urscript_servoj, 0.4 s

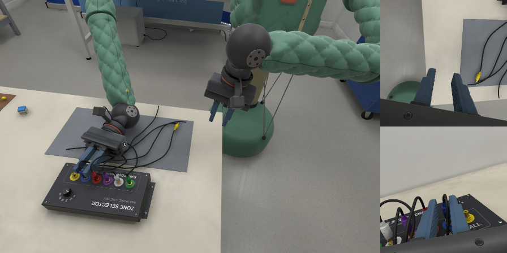R joints 92 80 -123 97 -36 -49 -47, 818 -754 71, 93 -37 1, -37 -93 0, 18. L joints 82 -10 -78 74 -102 93 60, 711 -399 147, 2 -13 -99, -37 -92 11, 26. Torso joints 581. Camera 1092 -519 556, -65 7 -75, 5 100 5
servoj([1.6095, 1.3920, -2.1442, 1.6913, -0.6341, -0.8580, -0.8138]) # right
rq_move(212) # right
servoj([1.4240, -0.1669, -1.3635, 1.2971, -1.7827, 1.6155, 1.0463]) # left
rq_move(194) # left
set_torso([0.581])

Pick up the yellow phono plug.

servoj([1.6134, 1.4373, -2.1336, 1.7563, -0.6300, -0.8684, -0.8529]) # right
servoj([1.4063, -0.2027, -1.3857, 1.2929, -1.7996, 1.5981, 1.0786]) # left
